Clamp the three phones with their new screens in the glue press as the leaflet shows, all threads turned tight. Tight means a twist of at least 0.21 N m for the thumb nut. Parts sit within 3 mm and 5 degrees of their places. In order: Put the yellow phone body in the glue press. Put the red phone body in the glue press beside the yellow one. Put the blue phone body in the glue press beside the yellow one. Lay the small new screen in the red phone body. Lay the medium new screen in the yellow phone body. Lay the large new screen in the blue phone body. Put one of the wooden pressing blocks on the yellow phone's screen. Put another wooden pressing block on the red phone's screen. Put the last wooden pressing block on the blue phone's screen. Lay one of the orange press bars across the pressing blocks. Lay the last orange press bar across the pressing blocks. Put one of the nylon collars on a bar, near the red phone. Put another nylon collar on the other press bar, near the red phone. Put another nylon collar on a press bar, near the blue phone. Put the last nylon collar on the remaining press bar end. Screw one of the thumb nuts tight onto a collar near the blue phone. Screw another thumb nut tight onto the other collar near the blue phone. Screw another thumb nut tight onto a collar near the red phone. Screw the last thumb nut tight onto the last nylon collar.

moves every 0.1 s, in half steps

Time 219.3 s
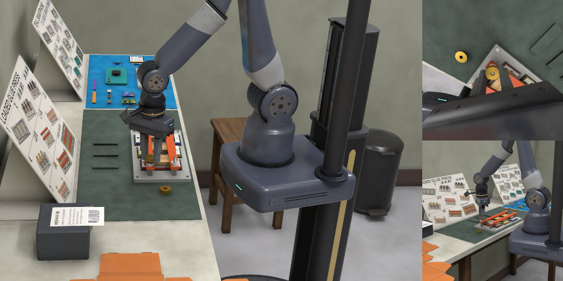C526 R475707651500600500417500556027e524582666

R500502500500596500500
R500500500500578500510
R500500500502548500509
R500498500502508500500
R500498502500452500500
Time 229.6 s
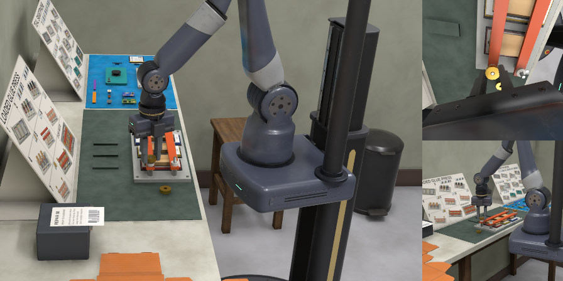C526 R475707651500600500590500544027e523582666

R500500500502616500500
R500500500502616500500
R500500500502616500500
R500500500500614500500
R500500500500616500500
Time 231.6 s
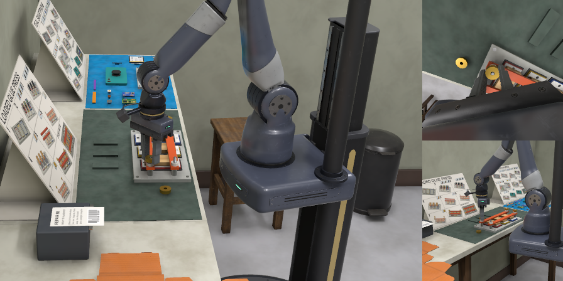C526 R475707651500600500429500570027e523582666

R500500500502580500510
R500500500500546500509
hold
hold
R500498502500492500500
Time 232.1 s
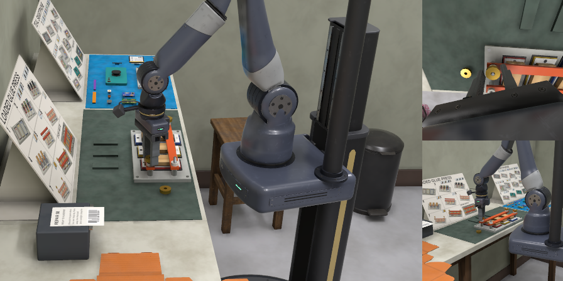C526 R474708651500600500452500588036e523582666

R500498502500452500500
R500500502500408500500
R502500500500386500500
R502500500500382500500
R500498500498386500500
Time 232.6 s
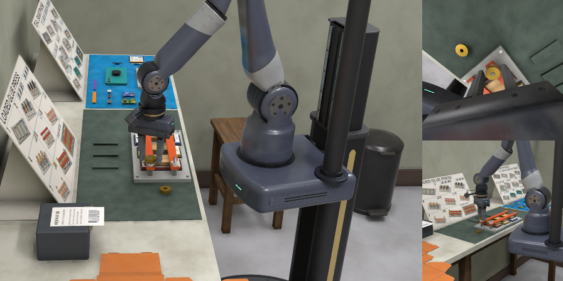C526 R475708651500600500401500516036e523582666

R500498502498386498500
R500500502500384500500
R500500500500382500500
R502500500498384500500
R500500502498384498500
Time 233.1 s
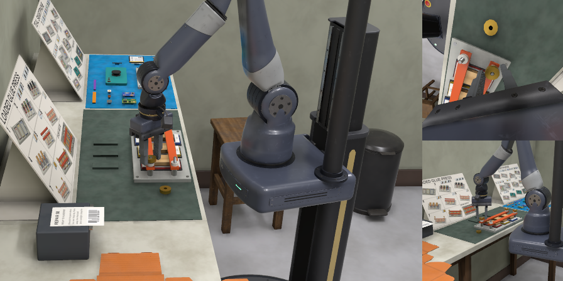C526 R475708651500600500441500419036e523582666

R500498502500386500500
R500498500500384500500
R502500500498386500500
R500500502498386498500
R500500502500386500500
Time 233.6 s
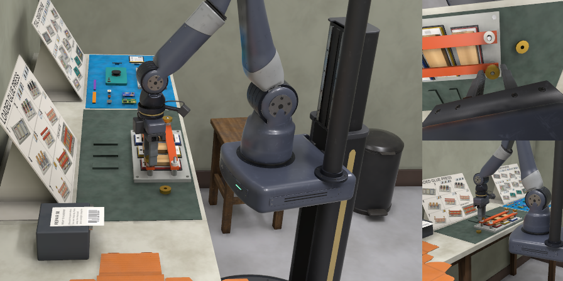C526 R474707651500600500545500411036e523582666

R500500500500384500500
R502498500500384500500
R502498502498386500500
R502500502498384500500
R500500500500384500500
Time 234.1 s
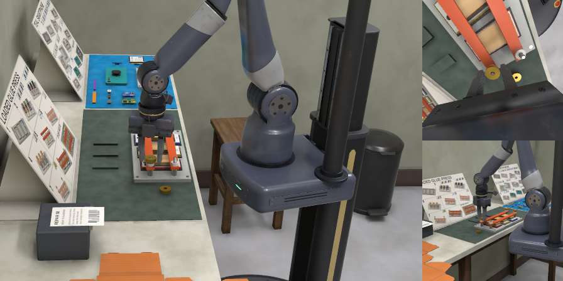C526 R475707651500600500600500499036e523582666

R500500500500384500500
R500500500498386500500
R500498502498384500500
R500498502500386500500
R500500502500398500500
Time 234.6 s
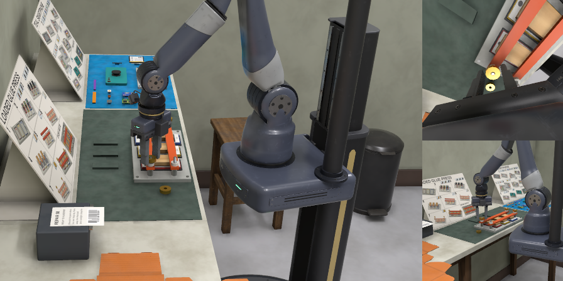C526 R474707651500600500548500588036e523582666

R502500500500420500480
R502498500500456500500
R500498500500484500500
hold
hold
hold
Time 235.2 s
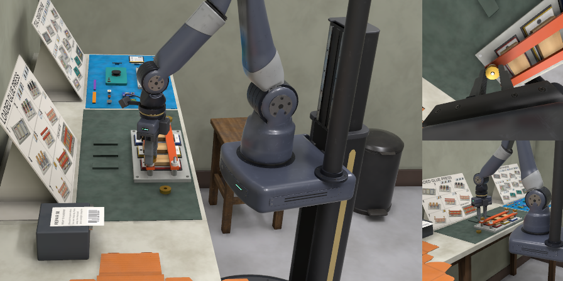C526 R475707651500600500520500598027e523582666

R498500500500550500500
R498500500500598500500
R498500500500616500500
R500500500502618500500
R500500500502618500500
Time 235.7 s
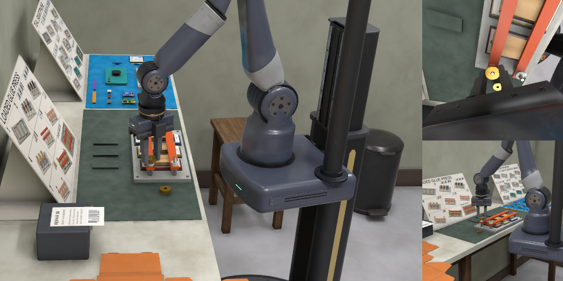C526 R475707651500600500585500553027e523582666

R500500502502616500500
R500500502502620500500
R500500502502616500500
R500500502502614500500
R500500500502614500500
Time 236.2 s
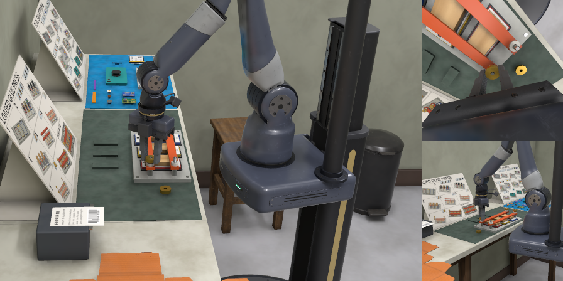C526 R474708651500600499586500449027e523582666

R500500500502614500500
R500500500502616500500
R500500500502616500500
R500500500502616500500
R500500500502616500500
